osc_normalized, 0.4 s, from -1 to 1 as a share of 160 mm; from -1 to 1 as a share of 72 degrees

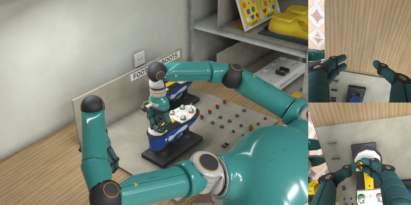R 446 172 171, 0 -1 -100, 98 21 0, 9, tips 0 -14 144, 12 11 146, -12 13 147. L 350 458 177, 0 -1 -100, 91 41 0, 62, tips 0 40 145, 12 -39 146, -12 -39 147. Base. Camera -741 850 1076, 76 -42 -50, -51 -86 -5

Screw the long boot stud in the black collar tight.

[0.002, 0.011, 0.000, 0.001, -0.007, -0.641, 1.00, 0.000, 0.000, 0.000, 0.000, 0.000, 0.000, 0.000, 0.000, 0.000, 0.000, 0.000, 0.000, 0.000, 0.000, 0.000, 0.00, 0.000, 0.000, 0.000, 0.000, 0.000, 0.000, 0.000, 0.000, 0.000, 0.000, 0.000, 0.000]
